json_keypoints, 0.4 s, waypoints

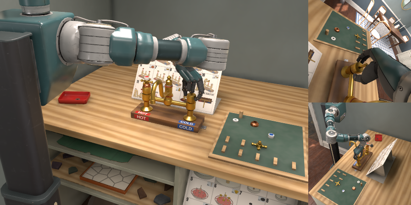R 466 -383 1001, -1 0 -100, -48 -88 1, 42, tips 15 17 125, 24 74 125, 6 75 125, -10 41 61, -22 40 55. Base. Camera -636 -498 1512, 87 22 -45, 25 -97 2
{"arm": {"points": [466.9, -382.8, 1121.2, 480.8, -355.6, 1001.1, 450.6, -410.2, 1001.4], "thumb": [14.8, 17.5, 124.6], "index": [24.3, 74.3, 125.1], "middle": [6.4, 75.3, 125.5], "ring": [-9.7, 40.8, 60.6], "little": [-21.8, 39.9, 55.0]}, "base": [0.0, 0.0, 0.000]}

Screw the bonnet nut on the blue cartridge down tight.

{"arm": {"points": [466.1, -383.7, 1121.1, 456.5, -353.5, 1001.3, 473.8, -412.6, 1000.9], "thumb": [14.8, 18.6, 124.6], "index": [24.3, 74.8, 125.1], "middle": [6.3, 75.4, 125.4], "ring": [-9.7, 38.8, 63.6], "little": [-20.8, 38.9, 59.0]}}
